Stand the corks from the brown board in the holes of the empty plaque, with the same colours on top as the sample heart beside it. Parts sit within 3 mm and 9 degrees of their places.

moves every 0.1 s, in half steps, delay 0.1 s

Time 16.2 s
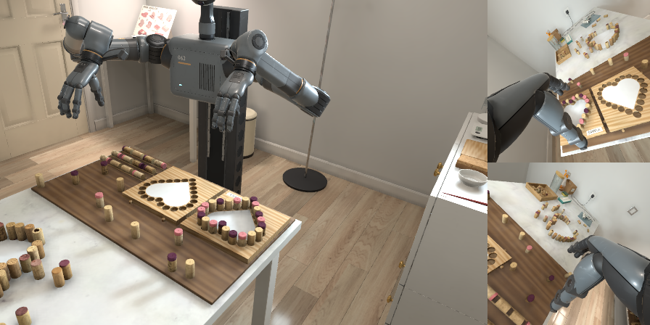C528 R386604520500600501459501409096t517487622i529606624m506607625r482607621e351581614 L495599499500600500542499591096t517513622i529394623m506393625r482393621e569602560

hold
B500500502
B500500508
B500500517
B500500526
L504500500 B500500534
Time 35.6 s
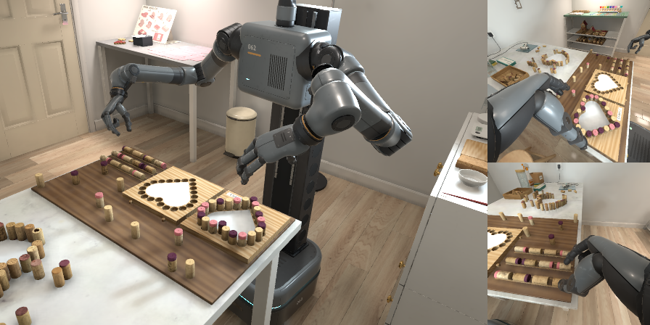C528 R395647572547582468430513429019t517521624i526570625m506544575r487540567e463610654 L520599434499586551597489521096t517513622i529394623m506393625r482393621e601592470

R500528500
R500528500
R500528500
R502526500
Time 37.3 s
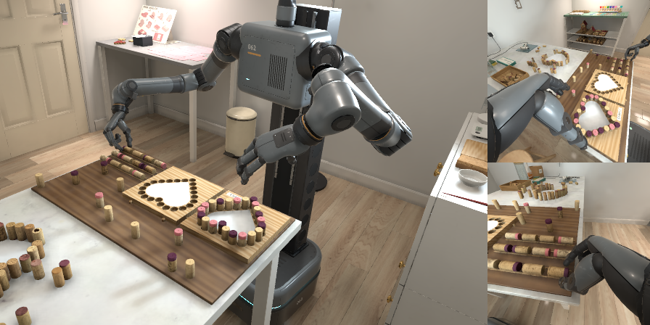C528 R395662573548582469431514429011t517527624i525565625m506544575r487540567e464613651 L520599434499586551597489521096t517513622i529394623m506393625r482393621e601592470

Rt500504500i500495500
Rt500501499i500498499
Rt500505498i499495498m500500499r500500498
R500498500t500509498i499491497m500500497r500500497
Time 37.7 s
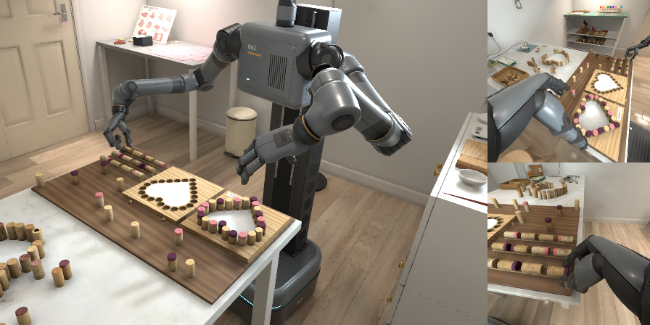C528 R395662573548582469431514429009t517528624i525562625m506544575r487540567e464613651 L520599434499586551597489521096t517513622i529394623m506393625r482393621e601592470

R500486500t501511498i499491497
R502466498500500502500i499491497m500500497r500500497
R506440487503498508500i499490497m500500497r500500497
R515422470506496517500t503510497m500500497r500500497
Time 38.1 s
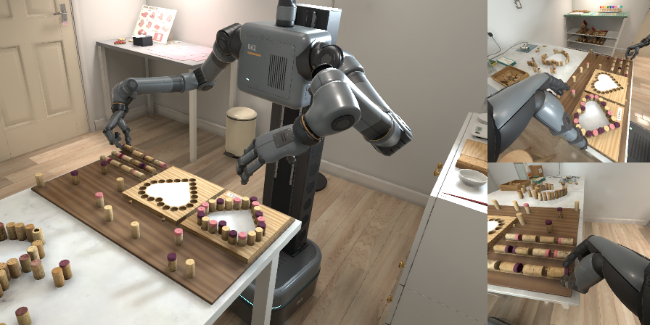C528 R396657572547583469431513429007t516529623i525561625m506544571r487540563e464612653 L520599434499586551597489521096t517513622i529394623m506393625r482393621e601592470

R531428440514494531500m500500497r500500497
R544446414519490542500
R550470399522488550500m500500497r500500497
R553486393523488554500
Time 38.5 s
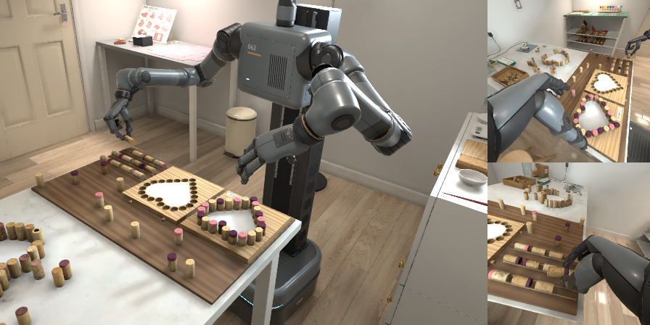C528 R402644558525595482433504426007t516530623i525561625m506544568r487540560e461610653 L520599434499586551597489521096t517513622i529394623m506393625r482393621e601592470

R552494395521488556500
R554494395521488556500m500500497r500501498
R556496395523488554500
R556500395523488556500
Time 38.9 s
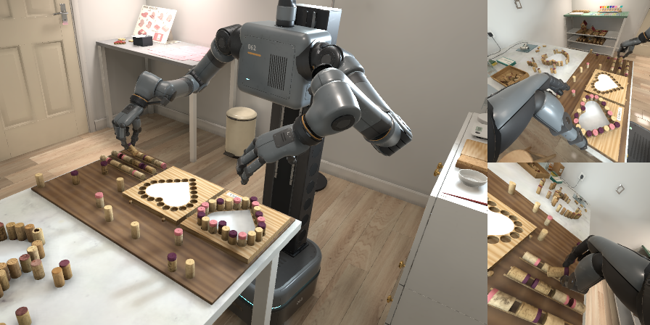C528 R412643535486599500442491419007t516529623i525561625m506544565r487541557e454616637 L520599434499586550597489521096t517513622i529394623m506393625r482393621e601592470

R556502395523488556500m500501499r500502499
R558502394523488556500
R556502397523488554500
R554506399522488552500
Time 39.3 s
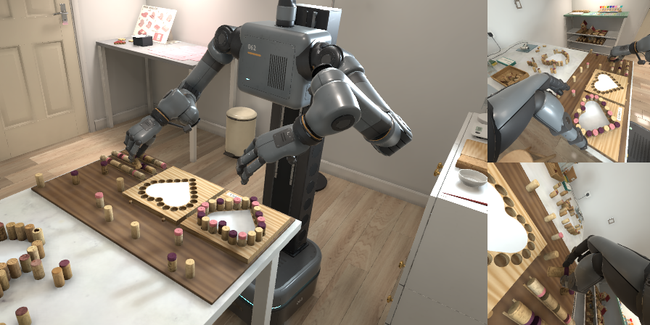C528 R423643513446583513454485412007t516529623i525561625m506545563r486543556e450621611 L520599434499586550597489521096t517513622i529394623m506393625r482393621e601592470

R550514411520488546500
R540522431515490539500
R523526457509494523500
R508524483503498510500 L498500502
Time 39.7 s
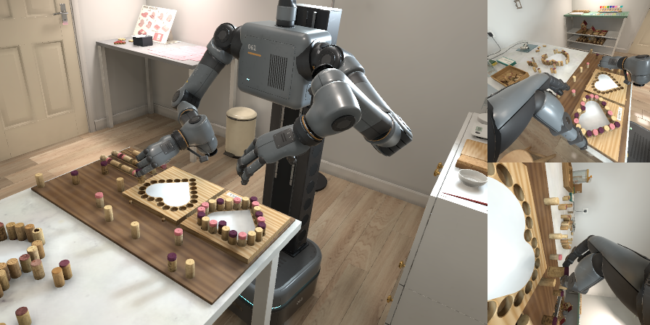C528 R432645495421559518466484407007t516529623i525561625m506545563r486543556e453622593 L520599434499586551597489521096t517513622i529394623m506393625r482393621e601592470

R502514498
hold
hold
R500500500t504510498
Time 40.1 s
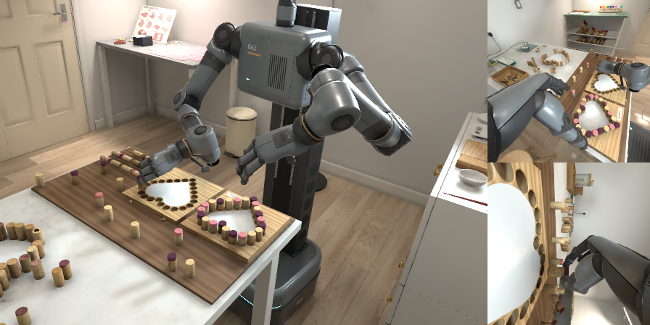C528 R432648494420557519467484407007t516529623i525561625m506545563r486543556e453622593 L519599434499586551597489521096t517513622i529394623m506393625r482393621e601592470

R500502500
R498506502494500501500
R498512502488500503500
R498518502
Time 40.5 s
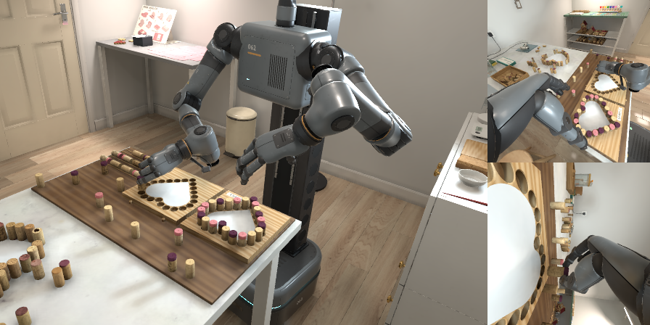C528 R432648494420557517467481408007t517529624i525561625m506545563r486543556e453622594 L519599434499586551597489521096t517513622i529394623m506393625r482393621e601592470

R500520502
R500518500
R500514500
R500514500
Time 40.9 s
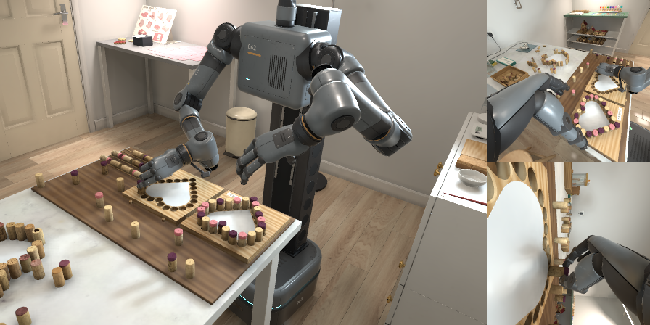C528 R432652494419557516467479408007t517529624i525561625m506545563r486543556e454623594 L519599434499586551597489521096t517513622i529394623m506393625r482393621e601592470

R498512500
R500506500
hold
hold
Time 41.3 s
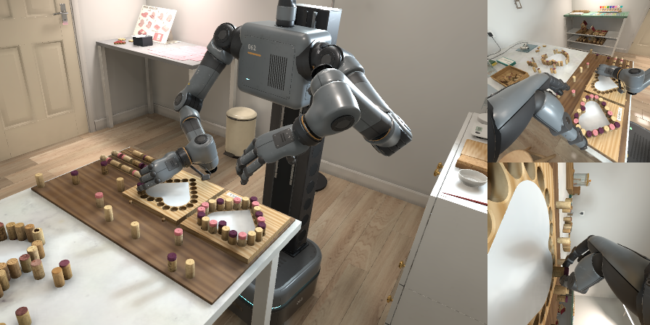C528 R432654494419557516467479408007t517529624i525561625m506545563r486543556e454623594 L519599434499586551597489521096t517513622i529394623m506393625r482393621e601592470

hold
R500500500t501505499i499495499
Rt501500500i500499500
R500498500t500499500i500501500
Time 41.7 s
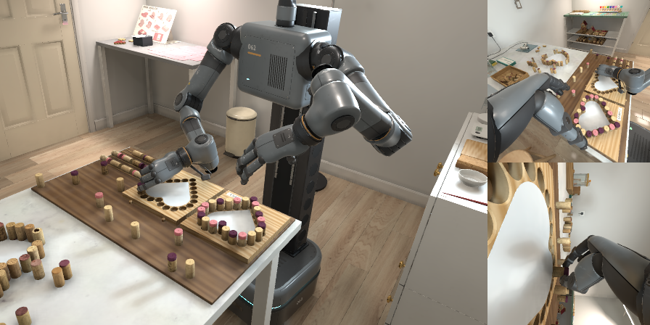C528 R432654494419557516467479408008t517529624i525561625m506545563r486543556e454623594 L519599434499586551597489521096t517513622i529394623m506393625r482393621e601592470

Rt500498500i500501500
R500496500t500498500i500502500
R500494500t500497500i500503500
R500482500t500495500i500506500m500499504r500498504
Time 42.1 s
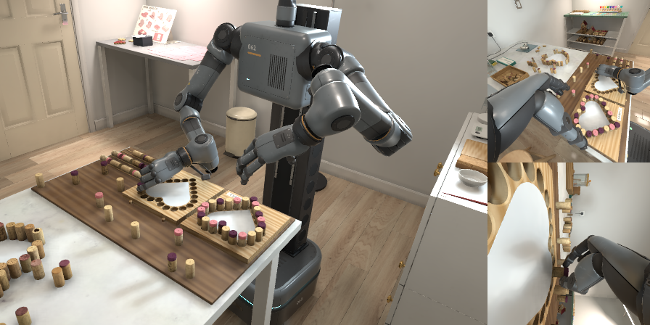C528 R432654494419557516467479408011t517526624i525563625m506545563r486543556e454623594 L519599434499586551597489521096t517513622i529394623m506393625r482393621e601592470

R498470502t500499500i500502500m500498507r500497506e488492501
R490462517500502500500t500497500i500505500m500498507r500498507
R480462535500506498500m500500507r500499506
R460474565500512498500r500500505
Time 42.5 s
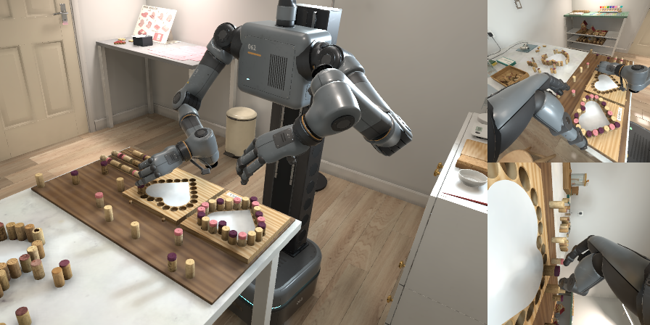C528 R431647497420557516466479408016t517523624i525568625m506543570r487540562e452622597 L520599434499586551597489521096t517513622i529394623m506393625r482393621e601592470

R443490594502516496500m500501503
R435498609502518496500m500500502e480488587
R433500611502520496500e482480587
R433500611501522494500e488476586 L500498500
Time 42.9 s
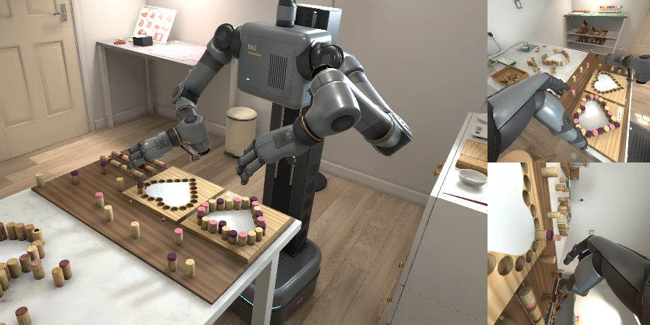C528 R419645517424560526455480413019t517522624i526570625m506544574r487540566e448619616 L519599434499586551597489521096t517513622i529394623m506393625r482393621e601592470

R433502611501522494500e494472585
R433504609502520496500e498470583
R435512609502520496500e500466581
R441532598502518496500e504470566
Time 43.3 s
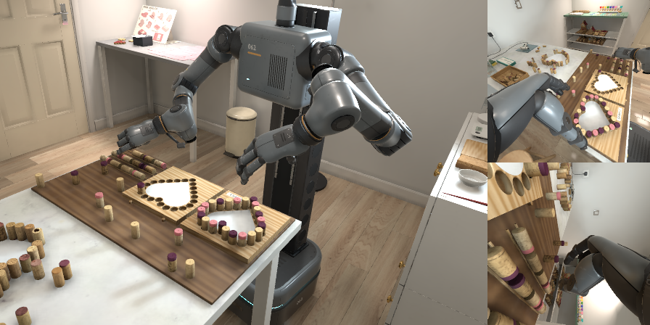C528 R404646542432563537441483421019t517522624i526570625m506544575r487540566e447612635 L519599434499586551597489521096t517513622i529394623m506393625r482393621e601592470

R453548576502514496500e510480545
R472546548502510498500e509492523
R489534522
R497518504
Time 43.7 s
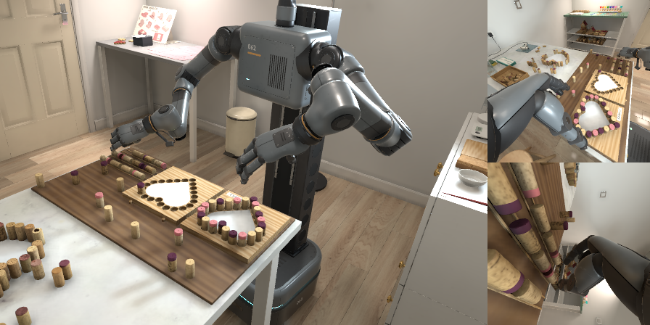C528 R396654557437564544434486426019t517522624i526570625m506544575r487540566e449609641 L519599434499586551597489521096t517513622i529394623m506393625r482393621e601592470

hold
hold
hold
R504506500500502500500
R506512499t500503500i499496500
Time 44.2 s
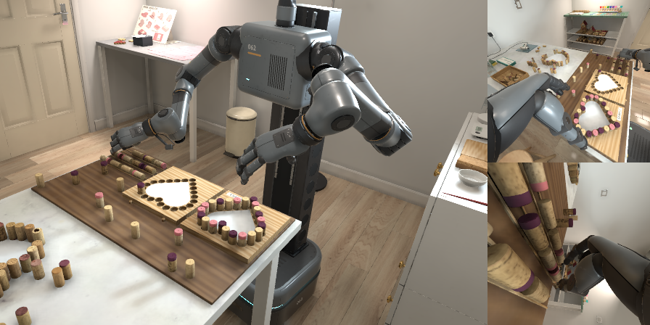C528 R396656557437564544434485427019t517522624i526570625m506544575r487540566e449610641 L519599434499586551597489521096t517513622i529394623m506393625r482393621e601592470

R504516500t500506500i499494500
R502518500i499494500
R500516500t500505500i499494500
R500512500t500504500i499494500
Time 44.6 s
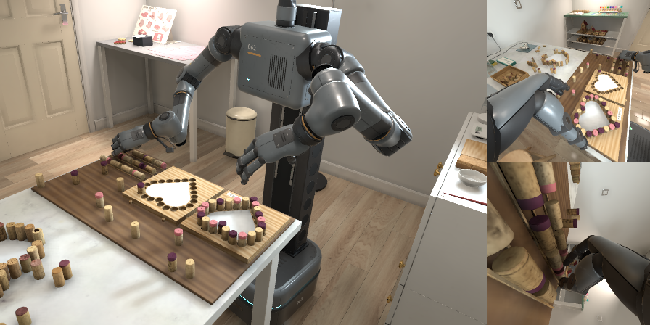C528 R397660557437564545433486427011t517527624i525565625m506544575r487540566e450611640 L519599434499586551597489521096t517513622i529394623m506393625r482393621e601592470

Rt500504500i499493500
R500502500t500501500i500497499
Rt501504499i499494498m500500499
Rt501508497i499490496m500500497r500500497
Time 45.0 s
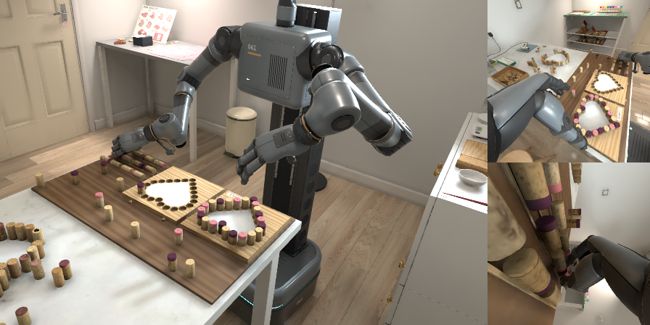C528 R396661557437564545433485427007t516529624i525561626m506544575r487540566e450611640 L520599434499586551597489521096t517513622i529394623m506393625r482393621e601592470

R500500502t502511497i499488496
R504486500498500498500t502510497m500500497r500500497
R509466493497498492500t502510498i499488496m500500497r500500497
R528438479491496477500m500500497r500500497
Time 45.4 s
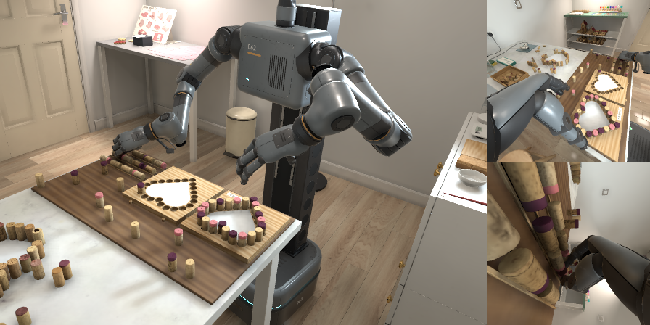C528 R397657556439566543433486427005t516530623i525560625m506544571r487540563e450611640 L519599434499586551597489521096t517513622i529394623m506393625r482393621e601592470

R550422464483494460500m500500497r500500497e491486507
R569428451475490447500e494494501
R580448442470486437500t503511497m500500497r500501497e501508490
R585474437469486431500t503509498i499490497m500500497
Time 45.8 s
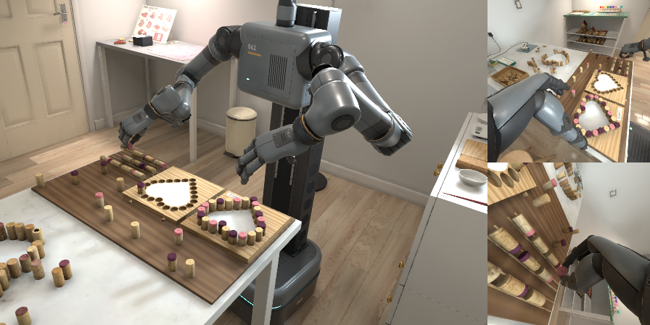C528 R412644545467591526436498423006t516530623i525560625m506544568r487541560e449610641 L520599434499586551597489521096t517513622i529394623m506393625r482393621e601592470

R585492435469486431500t503510497i499489496m500500497r500501498
R585502433469486429500t503511497m500500497r500501498
R585506433469486429500m500501498
R585508433469486429500r500501499
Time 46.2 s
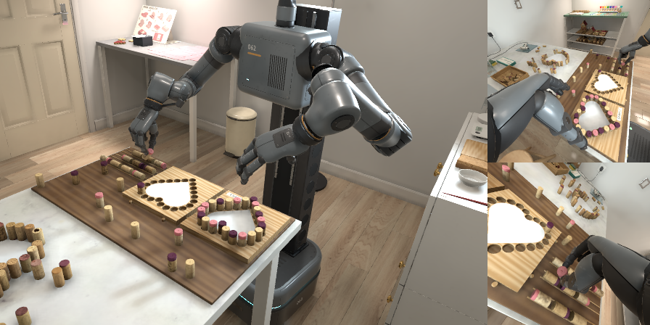C528 R433644530516599503447511416006t516530623i525560625m506544564r487542557e453617635 L519599434499586551597489521096t517513622i529394623m506393625r482393621e601592470

R583510436469486431500
R573518441472488439500
R559526453478492452500
R537530469486496469500
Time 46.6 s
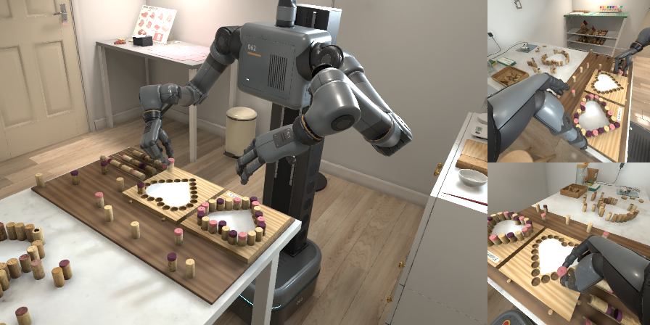C528 R450646517557581488461514409006t516530623i525560625m506545564r486543556e459623628 L519599434499586551597489521096t517513622i529394623m506393625r482393621e601592470

R517528488494498487500
R506518497t503509498i499491497
R500506500500500498500t502506499i499494498
Rt502505499i499495498m500500502r500500501
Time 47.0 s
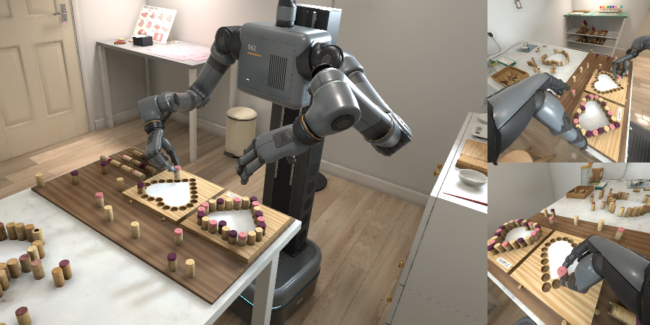C528 R453650515563577487463514408006t516529623i525560625m506545564r486543556e461625627 L519599434499586551597489521096t517513622i529394623m506393625r482393621e601592470

Rr500499502
Rm500499503r500499503
R498504500502500502500
R494508501506500501500
